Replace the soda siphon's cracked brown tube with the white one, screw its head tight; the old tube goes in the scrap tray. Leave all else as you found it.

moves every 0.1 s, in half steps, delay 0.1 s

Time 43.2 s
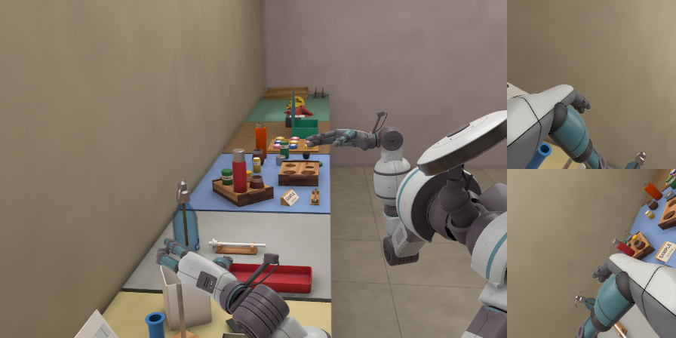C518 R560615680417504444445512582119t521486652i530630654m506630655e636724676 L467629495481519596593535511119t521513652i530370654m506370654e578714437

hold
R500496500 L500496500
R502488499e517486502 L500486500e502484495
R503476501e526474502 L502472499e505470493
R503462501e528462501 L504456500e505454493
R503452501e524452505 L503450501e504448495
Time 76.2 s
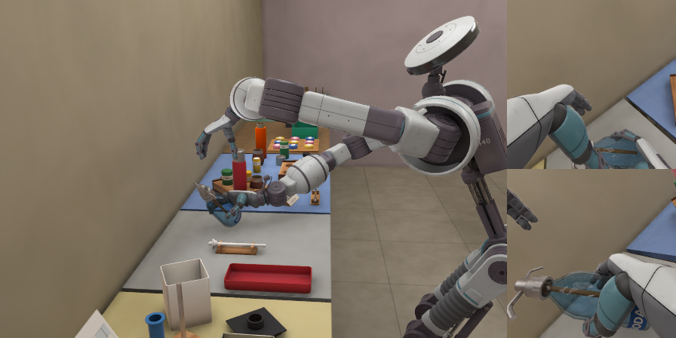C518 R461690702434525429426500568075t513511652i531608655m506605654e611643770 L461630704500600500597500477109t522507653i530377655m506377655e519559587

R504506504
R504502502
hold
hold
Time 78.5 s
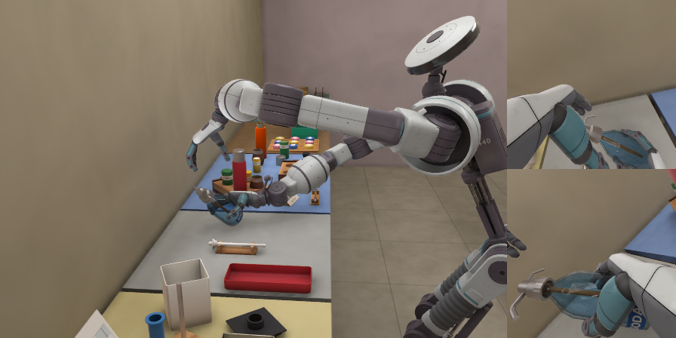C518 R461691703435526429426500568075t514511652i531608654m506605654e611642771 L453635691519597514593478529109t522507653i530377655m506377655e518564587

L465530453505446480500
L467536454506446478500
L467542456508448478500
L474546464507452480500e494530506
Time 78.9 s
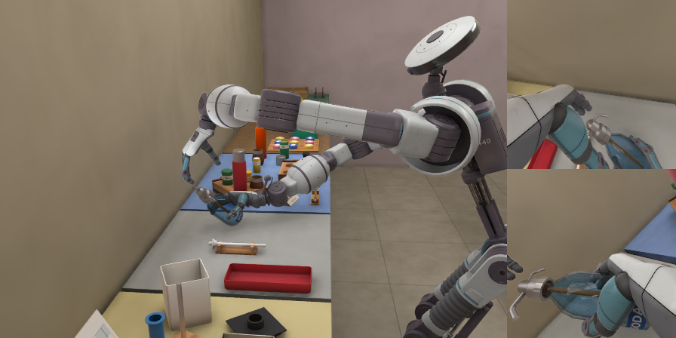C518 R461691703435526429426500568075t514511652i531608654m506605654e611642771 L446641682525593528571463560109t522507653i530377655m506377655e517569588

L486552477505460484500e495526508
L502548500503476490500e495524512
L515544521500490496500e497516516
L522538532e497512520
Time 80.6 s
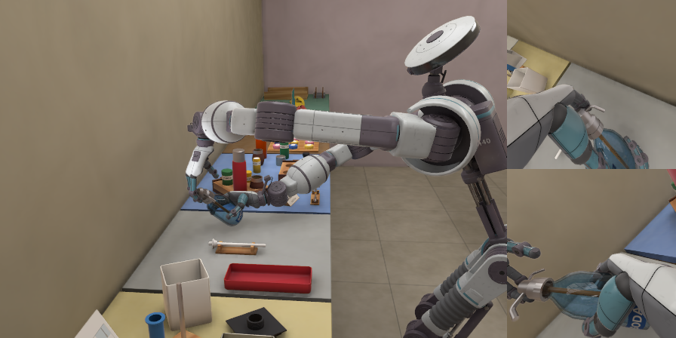C518 R461691703435526429426500568075t513511652i531608654m506605654e611642771 L449656687526589537551455573109t522507653i530377655m506377655e515575594

R496488496 L509476511494500504500
R496486494 L511474513494500506500
R496486494 L513470517492500505500
R497484492 L517470521491500507500i500501500
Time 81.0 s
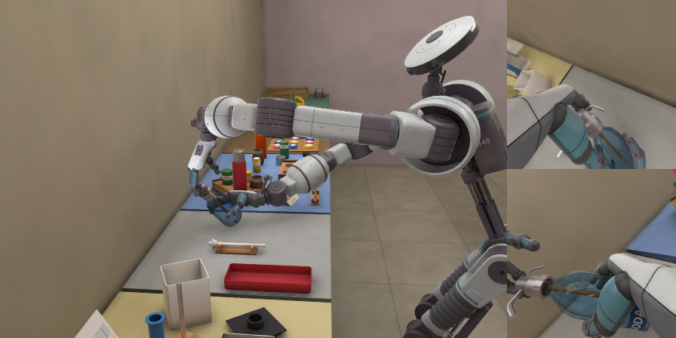C518 R460689702434524428426500568075t513512652i531608654m506605654e611642770 L451651689523592532553460575110t522507653i530376655m506377655e515572597

R497486492 L518470525489500507500e506472530
R497486492 L520472525489500507500e505468536
R497486490 L522472530489500507500i500502500m500502500e505474536
R497490490 L524478530487500507500m500503500e505482538
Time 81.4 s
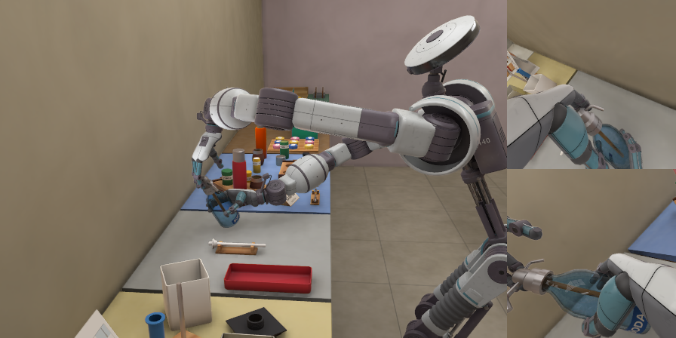C518 R460687701434523428426500568075t514512652i530608654m506606655e610642770 L454646694518595526554468578111t521507653i530377654m506374654e516567603

R495492488 L524480530487500507500m500504500e505484540
R493490489 L522482532489500507500e507480539
R495494490 L522490530489500507500m500506500
R495496492 L522494528489502507500
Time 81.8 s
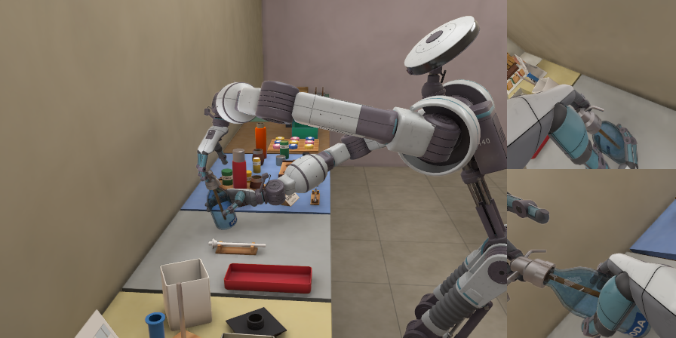C518 R458687699434522428426500568074t515512652i530608654m506606655e609642769 L458643699513597519556477580111t521507653i530378654m505374654e518564610

R495496492 L522496528489500507500m501507501
R497498492t505536495m501489497 L522500526491500507500i500499500m501507501
R497498490 L520502525494500506500
R497496492 L517502521494500504500m500508501
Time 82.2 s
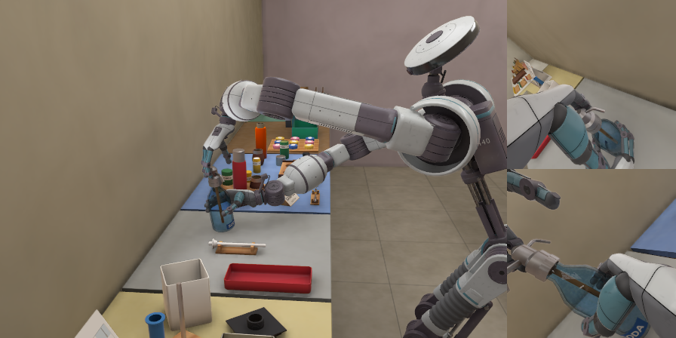C518 R458687698434522428426501568073t516512652i529606654m507606655e608643768 L461642704508599512557485581111t521507653i530377654m506375654e519563617

R497496492 L515504517494500504500
R497498492 L513506515
L511506513498500502500m500507501
hold
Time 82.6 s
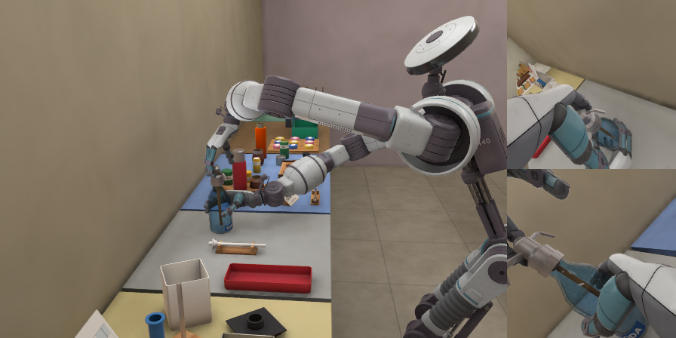C518 R457687697434522428426501568073t516513652i529606653m507606655e608643767 L463643707506599509557489581110t521507653i530377654m506376654e519563621

Lm501507501
Rt504536495i501476499 L504500502500500500500m501507501
hold
hold
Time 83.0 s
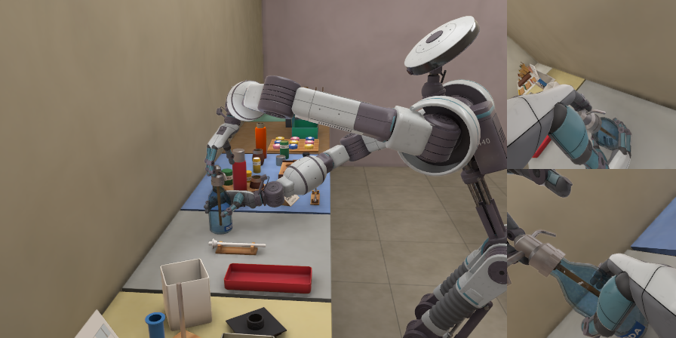C518 R457687697434522428426501568073t515513652i529606654m508606655e608643767 L463643707506599508557490582110t521507653i530377654m506377655e519563622

L502502502
hold
Lm501507500
hold
R498496494t501518499i501487500m500494498
R498498494t499500500i500499500m500499500 Lm500506500
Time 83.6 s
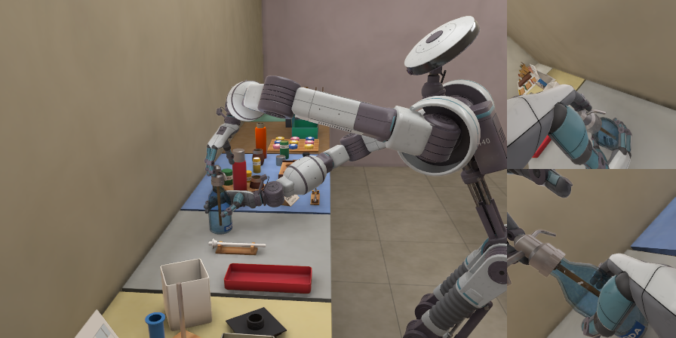C518 R457687697434522428426501568073t515513652i529606654m508606655e608643767 L463643707506600508557490582109t521507653i530377654m506378655e519563622

R500500496t500499500i500501500m500501500 Lm500505500
R500500500
R502502504t501501500m500501500 Lm501500500
R502504506t501500500i500500501m500502500 Lm500499500
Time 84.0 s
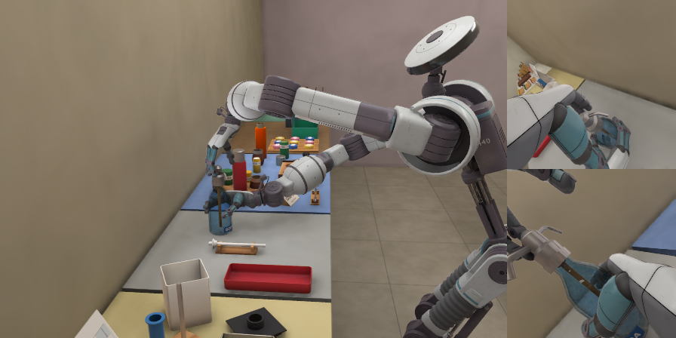C518 R457688697434523428426500568078t514510652i529608653m508608655e607642766 L463643707506599509557490581107t521507653i530377654m506382655e519563622

R501504508t501496500i500504500m500505500 L500500498m500497500
R501502508t504491501i501507501m499508500 L498500496m499496500
R501502508t506490501i501508500 L495500492m500496500
R500500506t505494501i501503500m499503499 L493500489m500497500
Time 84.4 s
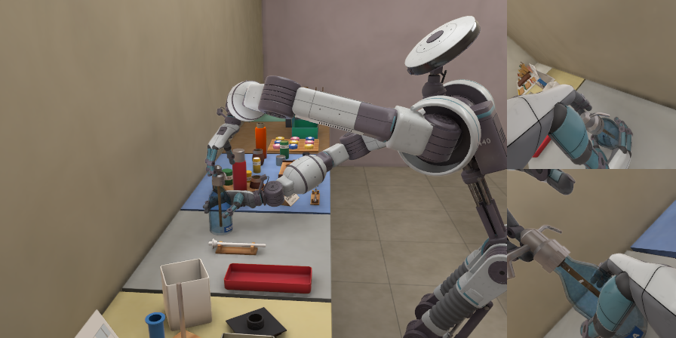C518 R457688698434524429426500568090t517503652i529614654m507614655e608642767 L463643707506599509557490581109t521507653i530377654m506379655e519563621

Rt503500500i500499500m499500499 L493500491
Rt501502500
R500500500 L498498498
hold
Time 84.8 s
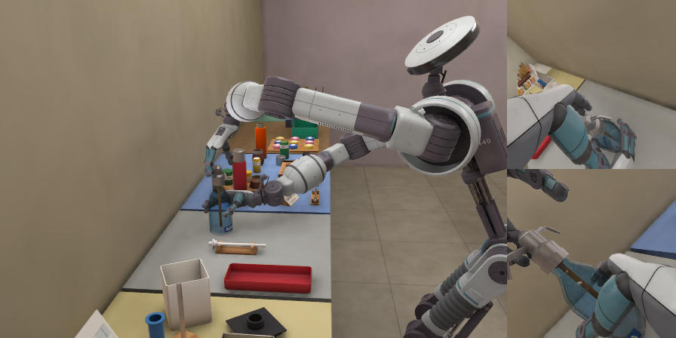C518 R457688699434524429426500568093t521501653i530615654m506615654e608642767 L462643705506599509557489581110t521507653i530377654m506377655e519563620

hold
L500500500
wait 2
R502494498t500505500i500495500m500496500 L500500500500508500500
R504490494t500509500i500491500m500493500 L500500498500516502500e499490488
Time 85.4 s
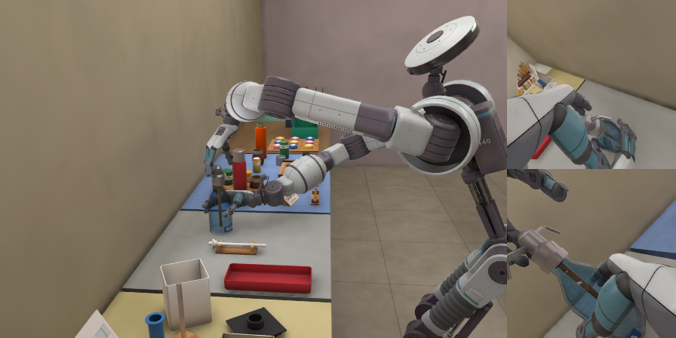C518 R457688699434524429426500568092t521502653i530614654m506614654e608642767 L462643705506599508558490580110t521507653i530377654m506377655e519563620

R502490494t500512500i500489500m500490500 L498502494498530504500
R500494496t500512500i500495500m500489500 L496502494498540504500
R500498498t501501500i500498500m500500501 L497506492498548504500e497492454
Rt502515500i500490500m500496499 L497504492500550504500e498490448
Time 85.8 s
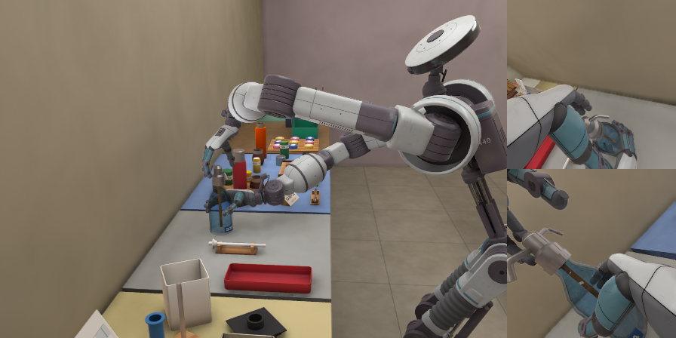C518 R458687698434524429426500568079t520508653i530607654m506608655e608641768 L462644704506600505577493563110t521507653i530377654m506377655e519561614

Rt503531497i500480499m500491498 L499504492500552504500e498492444
Rt504543494i500473498m500486498 L499504492500552504500e498496444
L497502492500552504500e500494444
L497506492500550504500e500498446
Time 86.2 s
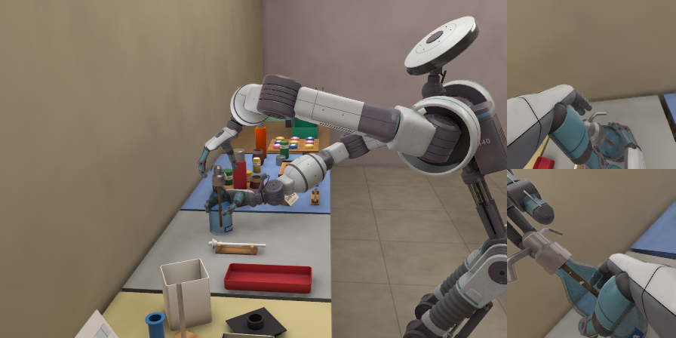C518 R458687698434524429426500568075t521511653i530605654m506607654e607641768 L461645702504600502595496531110t521507653i530377654m506377655e518560603

R500502500 L497506492500550506500
R500506500 L499506492500550506500
R502512500 L499506492500542504500
R502516500 L496504494500534502500
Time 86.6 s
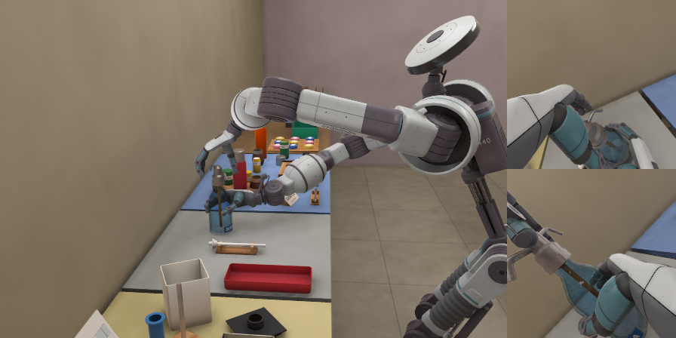C518 R458687698434524428426500568075t522511653i530605654m506607654e608641767 L460646701500600500600500498110t521507653i530377654m506377655e518561593

R500520500 L498504496500522500500
R500522500 L496506498500514500500e501502484
hold
Rt500540494 L496502500
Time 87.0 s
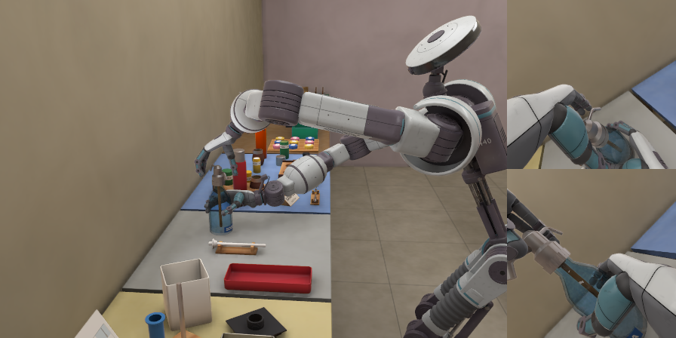C518 R458688698434524429426499568075t524511653i531605654m507607654e608642767 L460647700500600499599500486110t521507653i530377654m506377655e518562589

hold
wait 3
L496502502
L492504501
L492504503
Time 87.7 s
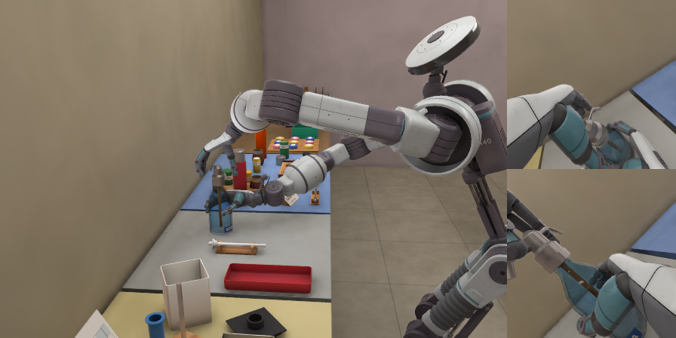C518 R458688698434524429426499568075t524511653i531605654m507607654e608642767 L460646700500600500599500487110t521507653i530377654m506377655e518562589

hold
L496502502
hold
hold
L474494522
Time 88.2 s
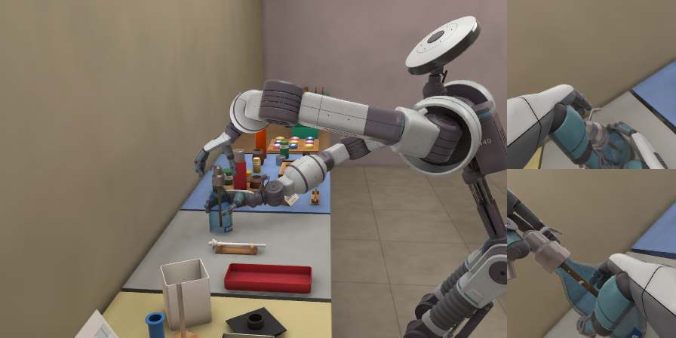C518 R458688698434524429426499568075t524511653i531605654m507607654e608642767 L460646700500600500599500487110t521507653i530377654m506377655e518562590

L453488545e496500552
L441490562e495506570
L441498562e497508570
L437504546e496516560
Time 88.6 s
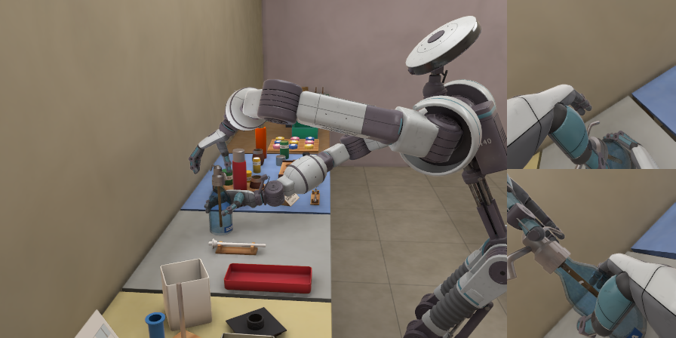C518 R458688698434524429426499568075t524511653i531605654m507607654e607642767 L452644709501600500599499487110t521507653i530377654m506377655e517563602

L430500525e497520544
L430504499e497522520
L435502481e498514502
L447502462e497510480
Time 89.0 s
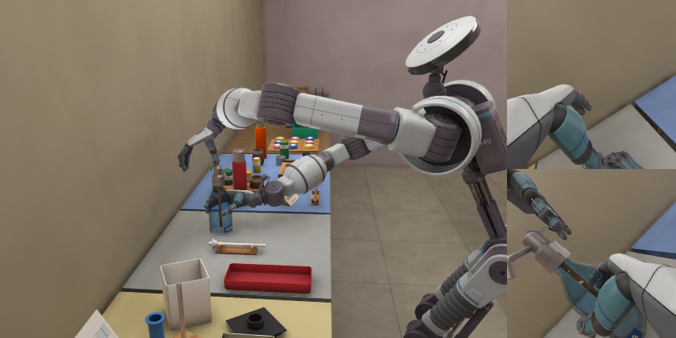C518 R458688698434524429426499568075t524511653i531605654m507607654e607642767 L439644712501600499599499487111t522508653i530377654m506377655e517567608

L456502449e498502468
L472502438t498497501
L491500431t497496501
L513504431
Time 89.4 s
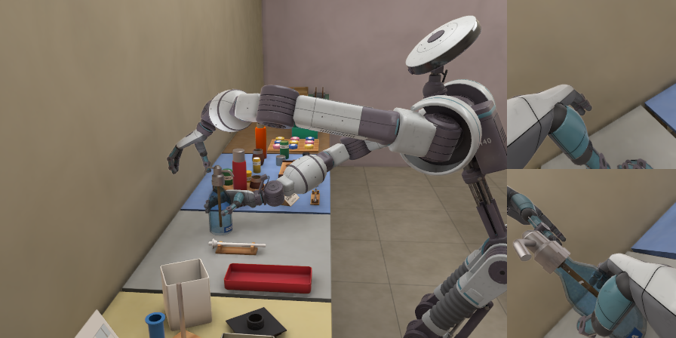C518 R457688698434524429426499567075t524511653i531605654m507607654e607642767 L432644703500600500599500487112t524509653i530377654m506377655e516567600

L530502438500502500500t496497500
L547504455t495499499e511484435
L556504472t494501499e510484447
L555502492e508484469
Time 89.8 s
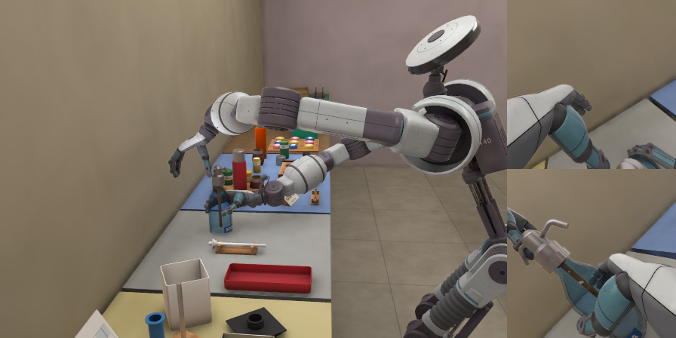C518 R458688697434524428426499567075t524511653i531605654m507607654e608642767 L439644692499600500599501487105t522502654i530377654m506377655e518564586

L544500503t497505499
L526504506t499506499
Lt501507499
Lt502507499
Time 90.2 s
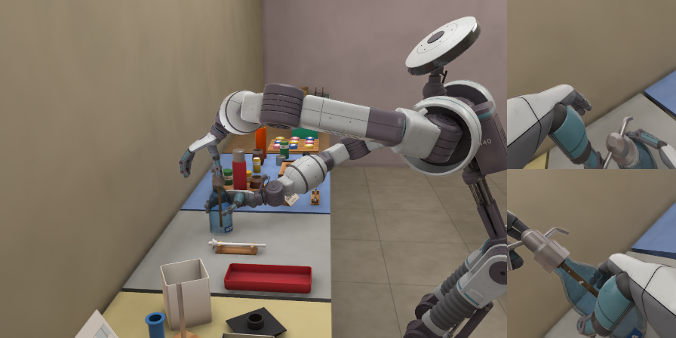C518 R458688698434524428426499567075t524511653i531605654m507607654e608642767 L447644691499600500599501486107t518504654i530377654m506377655e519563584

hold
Lt503506498
hold
Lt503506498
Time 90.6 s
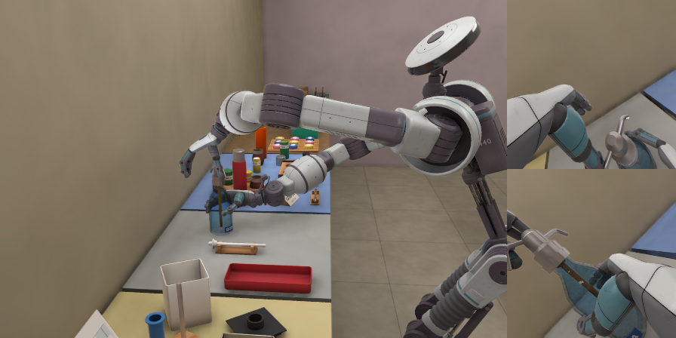C518 R458688698434524429426499567075t524511653i531605654m507607654e608642767 L447644691500600500599500486109t519506653i530377654m506377655e519563584

L506502506
L519504517
L532504536t502504499
L534504557e497492542
